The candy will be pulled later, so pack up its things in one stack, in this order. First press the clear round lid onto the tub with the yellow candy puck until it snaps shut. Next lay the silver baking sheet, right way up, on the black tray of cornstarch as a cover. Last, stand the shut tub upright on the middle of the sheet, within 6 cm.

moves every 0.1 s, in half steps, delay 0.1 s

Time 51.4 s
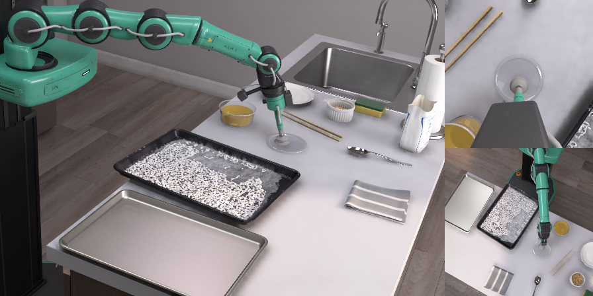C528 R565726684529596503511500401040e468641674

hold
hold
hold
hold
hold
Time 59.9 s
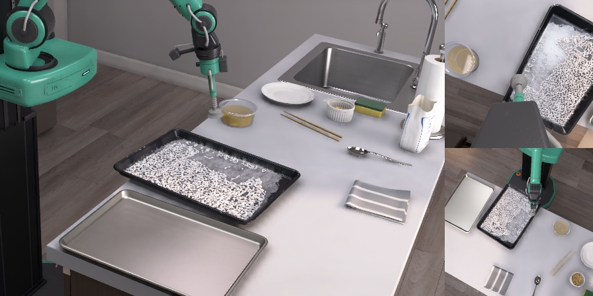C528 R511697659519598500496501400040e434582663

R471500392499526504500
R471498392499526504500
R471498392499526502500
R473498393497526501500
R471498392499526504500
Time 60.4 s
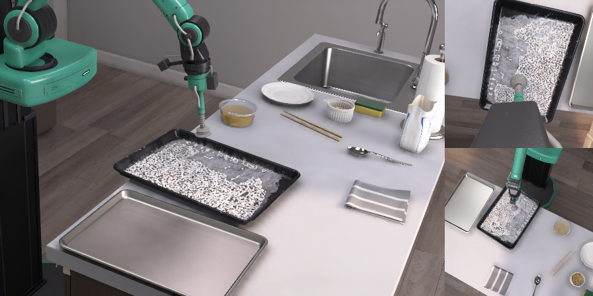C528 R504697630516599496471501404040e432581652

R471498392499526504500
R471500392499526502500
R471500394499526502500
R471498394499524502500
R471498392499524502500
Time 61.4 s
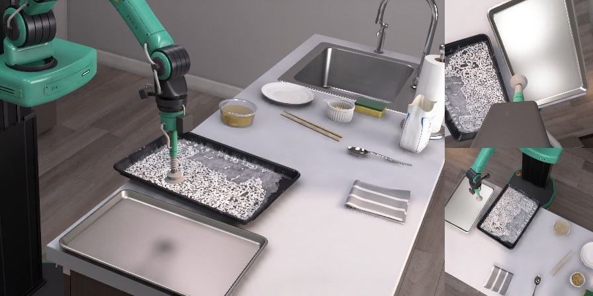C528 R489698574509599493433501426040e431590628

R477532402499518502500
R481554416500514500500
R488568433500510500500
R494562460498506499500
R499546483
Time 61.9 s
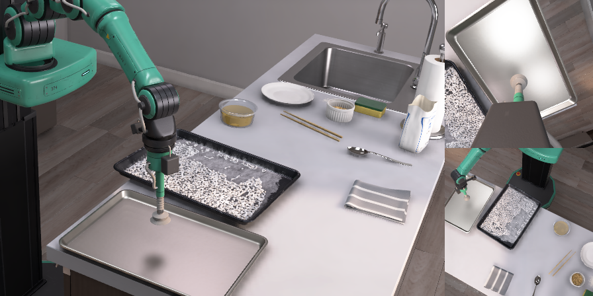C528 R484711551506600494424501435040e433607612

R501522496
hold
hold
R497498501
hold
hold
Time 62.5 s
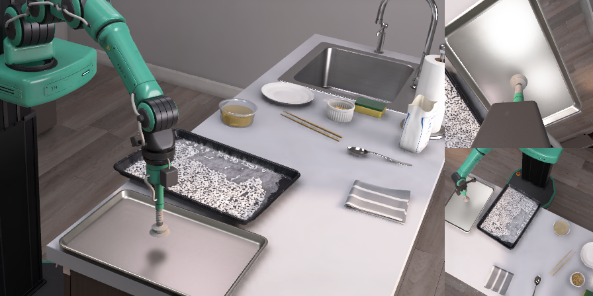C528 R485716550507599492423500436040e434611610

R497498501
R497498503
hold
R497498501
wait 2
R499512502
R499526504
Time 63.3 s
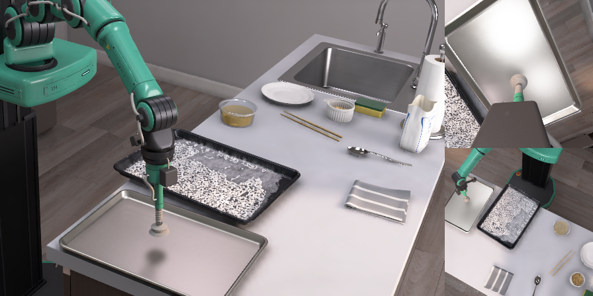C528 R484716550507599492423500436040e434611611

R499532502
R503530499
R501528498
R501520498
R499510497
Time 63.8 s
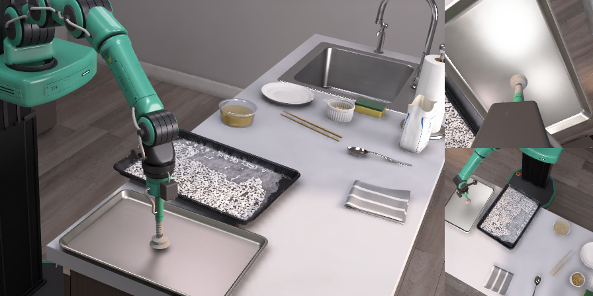C528 R485724550507599492423500436040e436616609

R498504499
hold
R497500501500500500460
hold
hold
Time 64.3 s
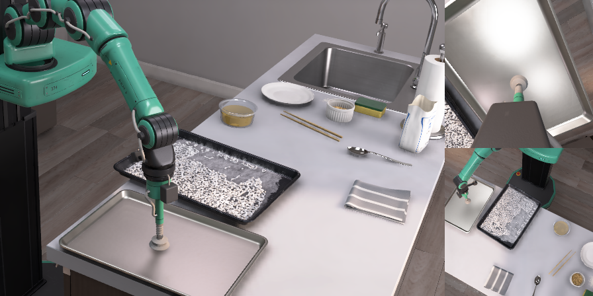C528 R485725550507599492423500436040e436617609

hold
hold
hold
hold
hold
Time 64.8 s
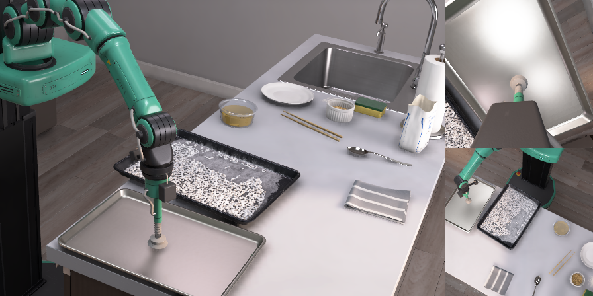C528 R484725551506599492423500436000e436618609

R504490493
R504478495
R504460495
R503446497
R501440498
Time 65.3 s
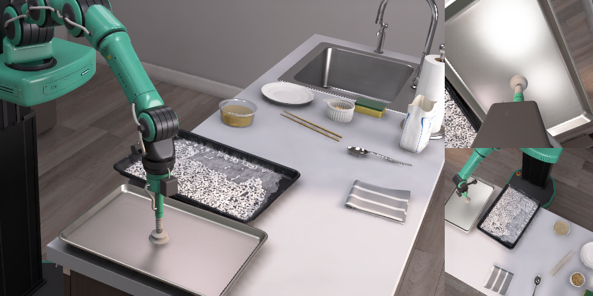C528 R485720550506600492423500436000e436616609

R501444496
R504458495
R504472495
R501484496
hold
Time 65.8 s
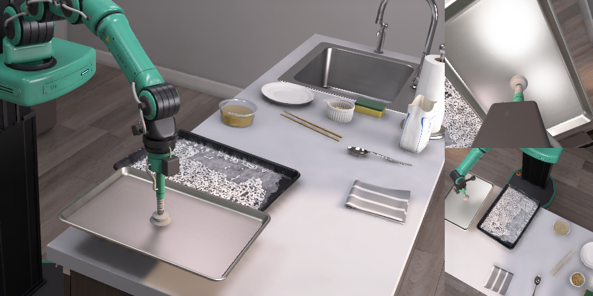C528 R485708550506600492423500436000e434609611

R501498498
hold
R503498497499500497500
hold
R503496503
R506496514500502500500
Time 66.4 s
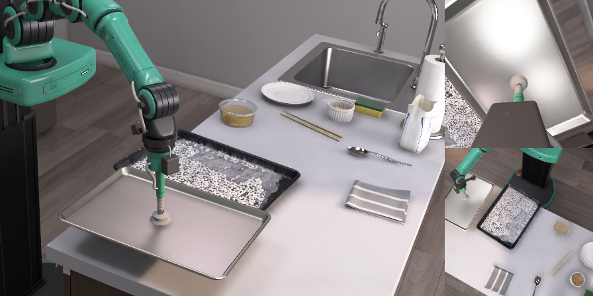C528 R485709551507599492423500436000e434609611

R509498530500504500500
R516498547500506500500
R521496565501506498500
R523496579501506498500
R525498588500506500500
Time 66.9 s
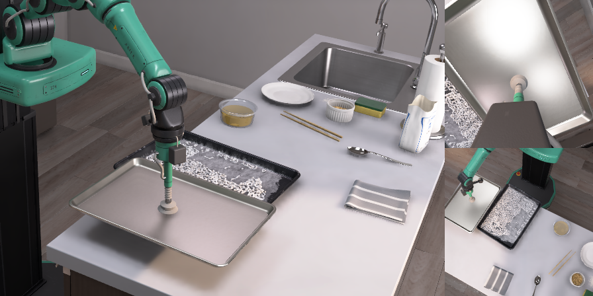C528 R489708564507599491420500440000e435603617

R527498593500506500500
R527498593502506501500
R526496590502504501500
R526498590503504499500
R528498591501504498500
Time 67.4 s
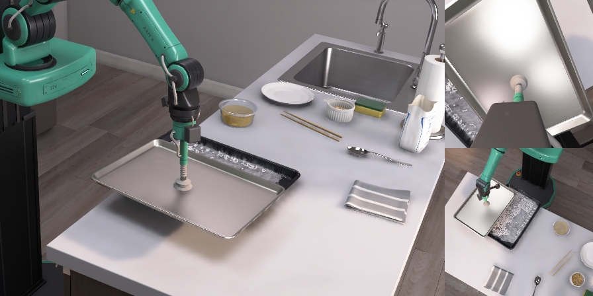C528 R497709592506599491416500445000e439594633

R527498593500504500500
R527496593
R526496588501502498500
R525500586
R522506576502496501500
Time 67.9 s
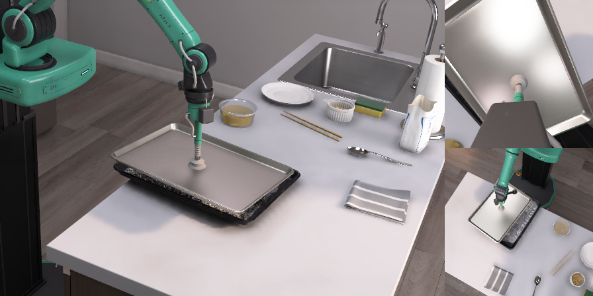C528 R504709618506599490414500448000e442592646

R519512560502490501500
R513522540501490498500
R508532521
R504536508501498498500
R504534501
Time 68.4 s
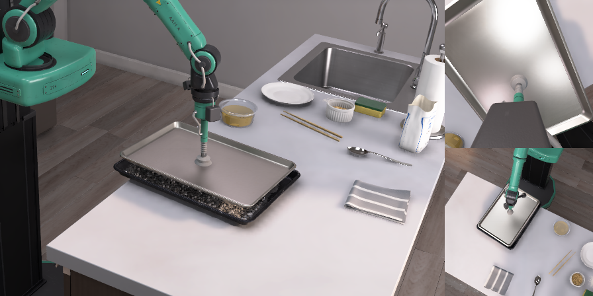C528 R507715628506599491418500443000e445594650

R503526499
R501518498
R501512496500500500530
R499510497
hold
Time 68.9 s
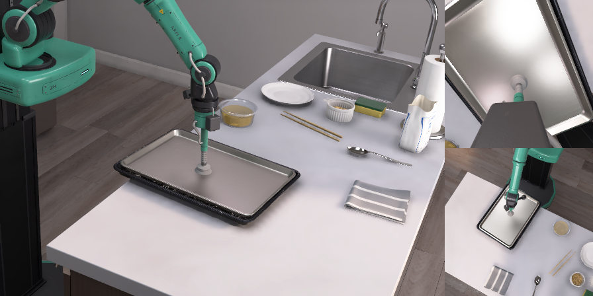C528 R507721628506599491418500443000e448598649

hold
hold
hold
hold
hold
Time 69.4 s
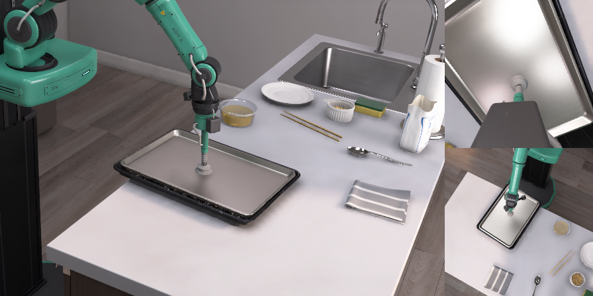C528 R507722628506599492418500443040e448598649

hold
hold
hold
hold
hold
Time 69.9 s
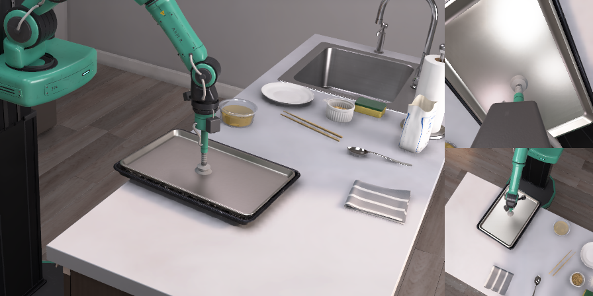C528 R507722628506599492418500443040e448598649

hold
hold
hold
hold
R496480501
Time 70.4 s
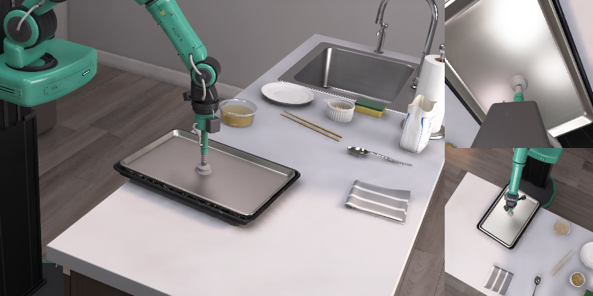C528 R507722628506599492418500443040e448598649

R496458505500498500500
R498430514498490499500
R498412525498480499500
R503416543501470498500
R506434561500466500500
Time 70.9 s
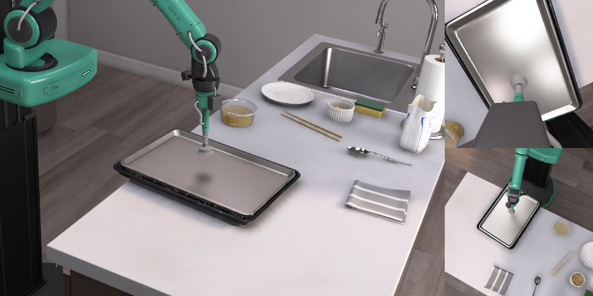C528 R507706633507599491425500434040e442590652

R513456571500466500500
R518472575500464500500
R518486575502464501500
R519492578502464501500
R517498577500464500500
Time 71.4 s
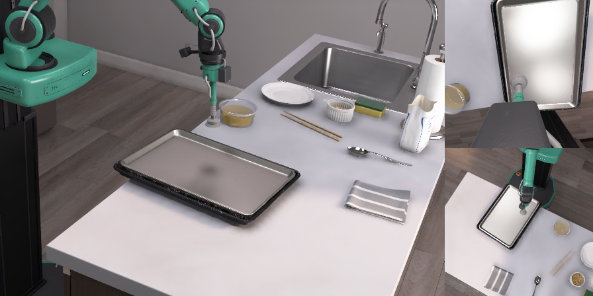C528 R513697655510599495454500411040e439585662

R519498579501466498500
R519498579501466498500
R519498579501464498500
R518498581503464499500
R522498583503464499500
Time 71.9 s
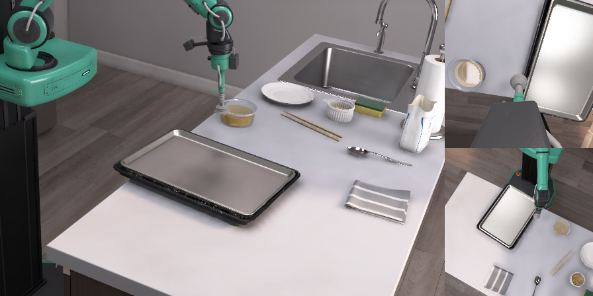C528 R518697675512599497483500401040e441587669

R520498582501464498500
R519498584501464498500
R521500586501466498500
R521504586501466498500
R523510585503468499500
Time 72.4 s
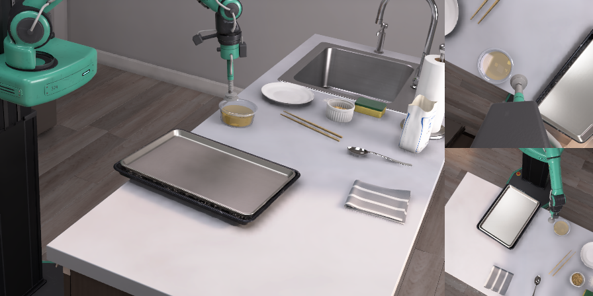C528 R525697699513599502517499401040e446593679

R523518581503472499500
R517524558501482498500
R508526534
R504514514503498499500
hold
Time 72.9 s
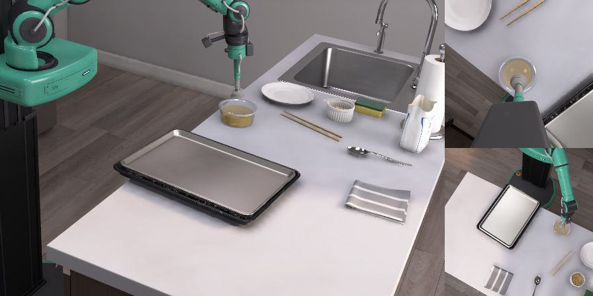C528 R530704715512599504534500406040e452603687

hold
hold
hold
hold
hold
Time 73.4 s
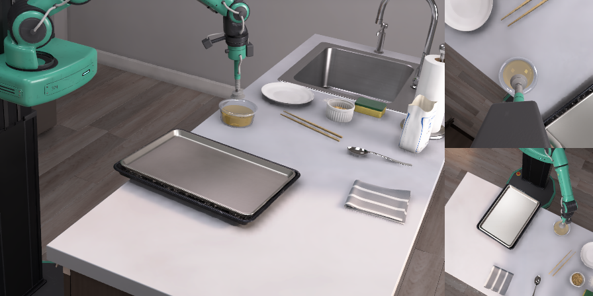C528 R530704715513599505534500406040e452604687

R499512502
R503528505
R503536503
R504534501
R504528501501500498500
R502522501
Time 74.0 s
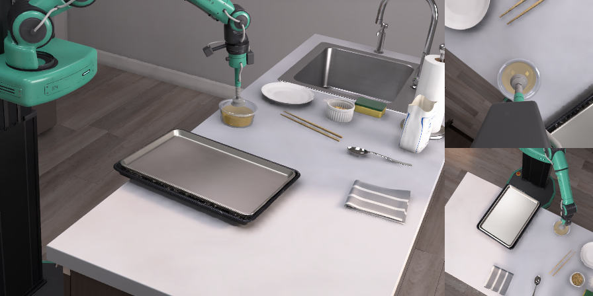C528 R531711716512599505534500406040e454609688

R500512500
hold
R496500499
R496500499500500500460
hold
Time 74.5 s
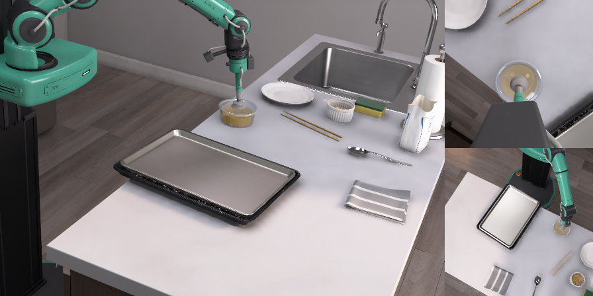C528 R532714717513599505534500406040e455611689

hold
hold
hold
hold
hold
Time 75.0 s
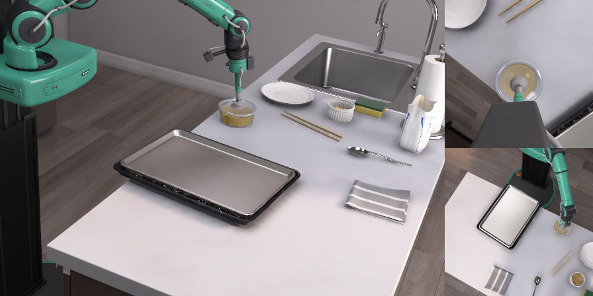C528 R532714717513599505534500406000e455611689

hold
hold
hold
R503500499
hold
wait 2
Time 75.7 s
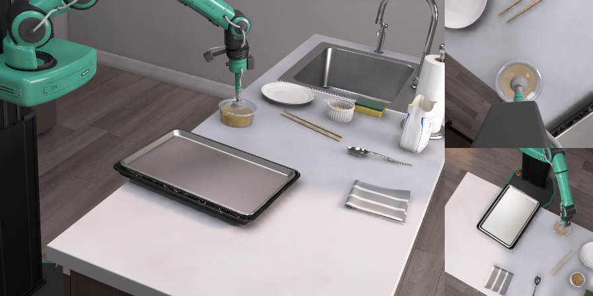C528 R532714717513599505534500406000e456611689

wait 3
R501490498
R501480498
R501462498
R499450497
R499442497
R499446497
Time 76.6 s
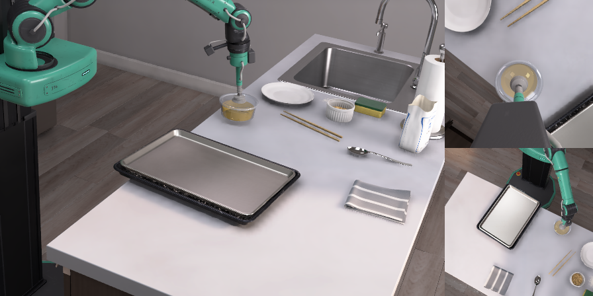C528 R532707717513599505534500406000e454608688

R501458498
R501472498
R499484497501500498500
hold
hold
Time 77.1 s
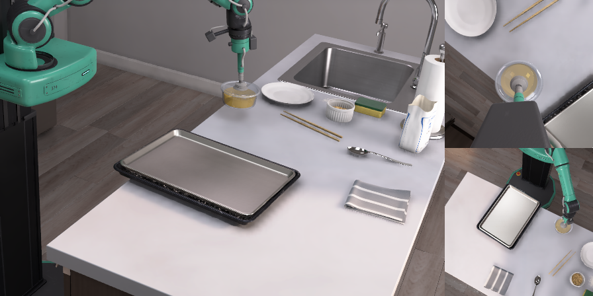C528 R532698717513599505534500406000e452603688

hold
hold
hold
hold
R496498486500502500500
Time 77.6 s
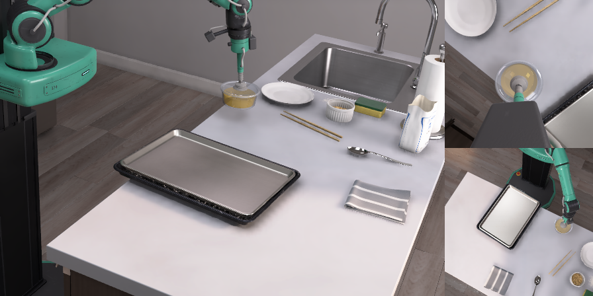C528 R532698717513599505534500406000e452603688

R493498470500504500500
R489496448500508500500
R485496430500512500500
R479498414500516500500
R478498405500518500500
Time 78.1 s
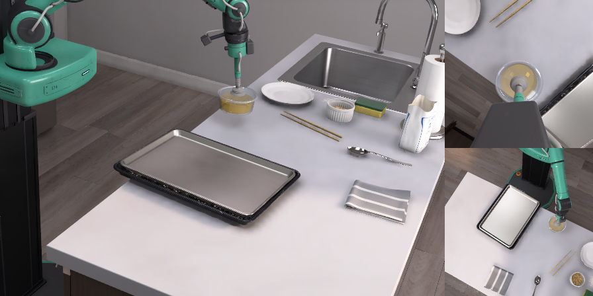C528 R529698704514599504527500404000e450598683

R476498398500518500500
R476498396499520502500
R476496396499520502500
R475498395499520502500
R476498396498522499500
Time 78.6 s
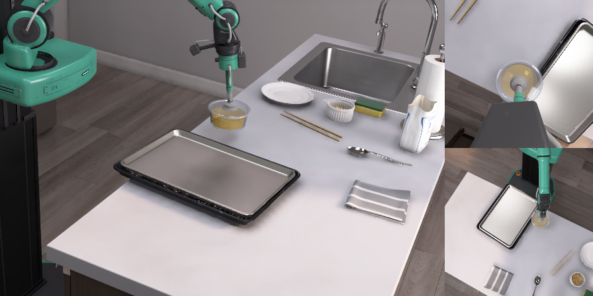C528 R522698673514599502507501400000e444589668

R476498398498522499500
R476498398500522500500
R476498398500522500500
R476498398499524502500
R477498400497524501500
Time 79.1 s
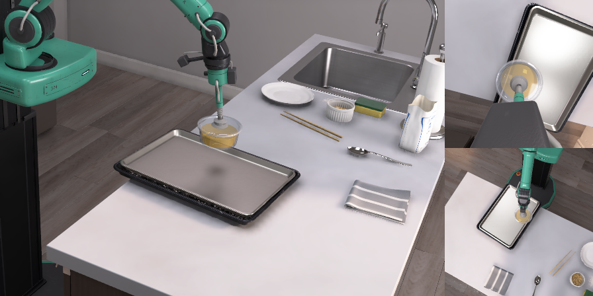C528 R515699646513599499485501401000e440587657

R480502410498520499500
R484508426500516500500
R486518445500512500500
R491528463498508499500
R495534482498506499500
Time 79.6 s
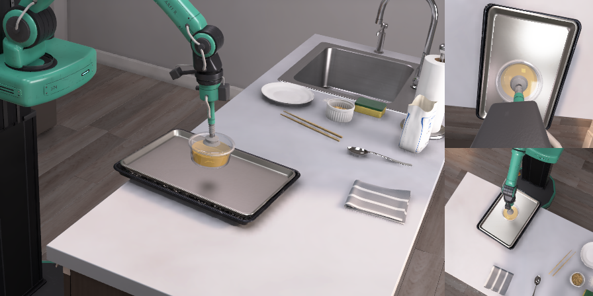C528 R511702628513599497472501404000e440588650

R498532493
R501524498
R499520497500500500530
R499510497
hold
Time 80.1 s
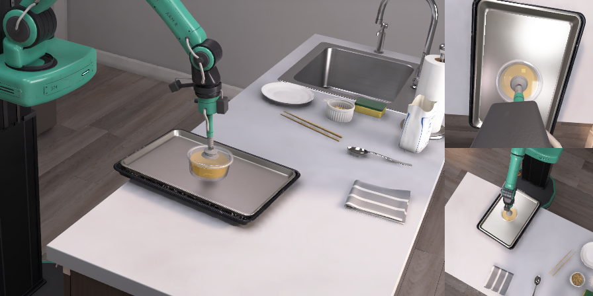C528 R511709627513599496470500405000e443592648

hold
hold
hold
hold
hold
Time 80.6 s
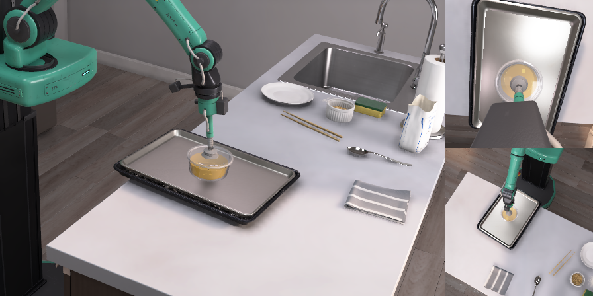C528 R511709627513599497470500405040e443592648

hold
hold
R496484501
R491464501
R485436501
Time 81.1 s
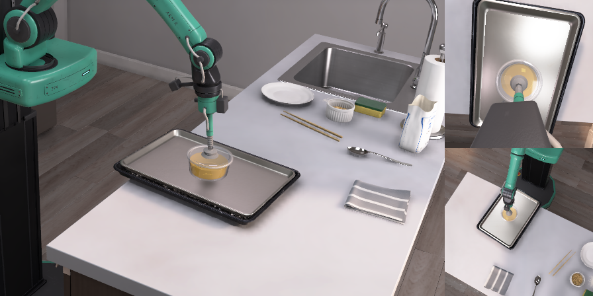C528 R511707627512599497470500405040e442591648

R475416505
R457414511
R440422517
R431432520
R431442520
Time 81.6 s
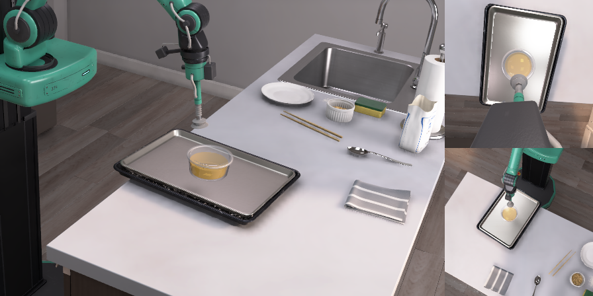C528 R500686630513599496470500405040e428578653

R443460515
R462474509
R480488502
Re497490501
R498500499
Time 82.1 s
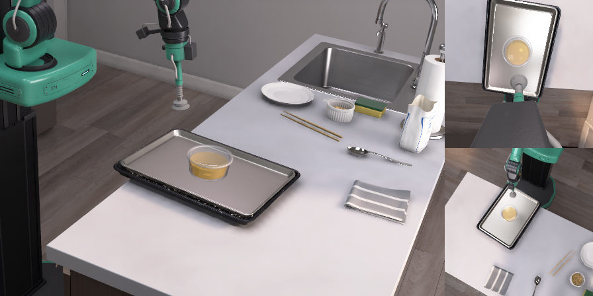C528 R489678634513599496470500405040e414571657

hold
hold
hold
hold
hold
hold
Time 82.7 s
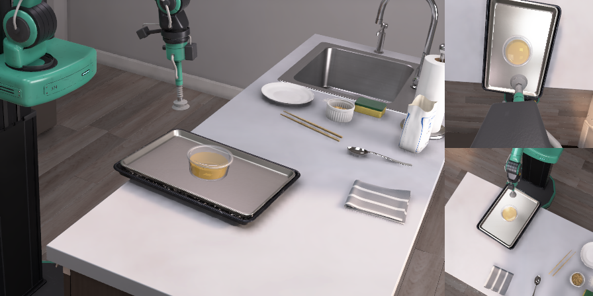C528 R489678634513599497470500405040e414571657

hold
hold
hold
hold
hold
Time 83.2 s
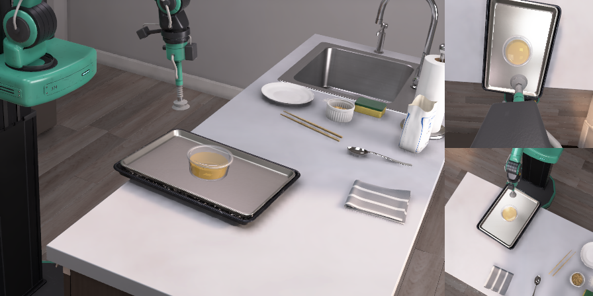C528 R489678634513599497470500405040e414571657

hold
hold
hold
hold
hold
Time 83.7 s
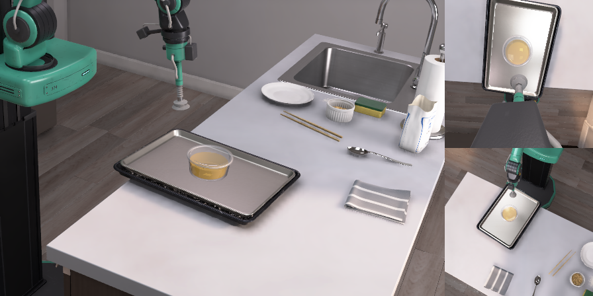C528 R489678634513599497470500405040e414571657

hold
hold
hold
hold
hold
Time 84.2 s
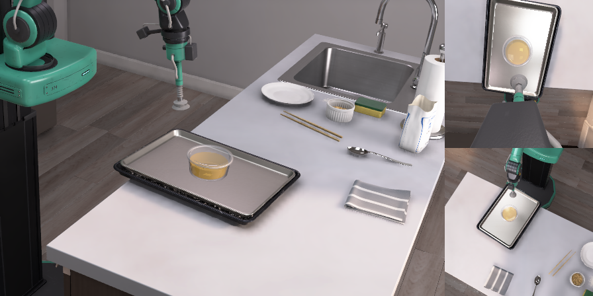C528 R489678634513599497470500405040e414571657

done
